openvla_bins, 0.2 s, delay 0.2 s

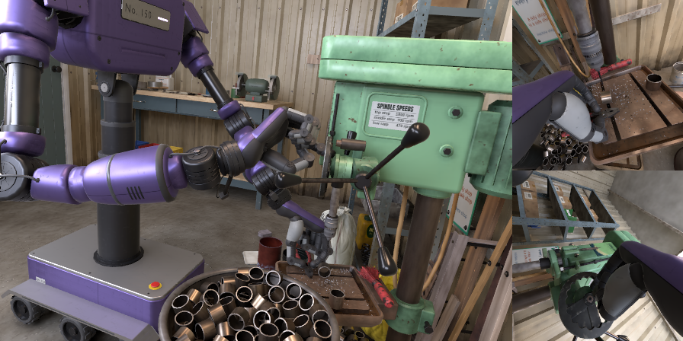R 190 -48 909, 97 25 -5, 25 -86 45, 0, tips 37 77 140, 30 84 218, 11 76 130, -17 70 116, -39 68 105. L 180 336 1180, -3 100 -7, -99 -4 -16, 6, tips 29 -58 196, 31 -101 198, 11 -79 109, -17 -75 98, -38 -73 89. Camera 612, 9 -96 -25

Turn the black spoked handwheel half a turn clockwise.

124 129 131 128 128 128 0 128 128 128 128 128 128 128 128 128 128 128 128 128 128 128 128 128 128 128 128 128 11 128 132 129 128 124 129 128 128 128 128 128 128 127 127 129
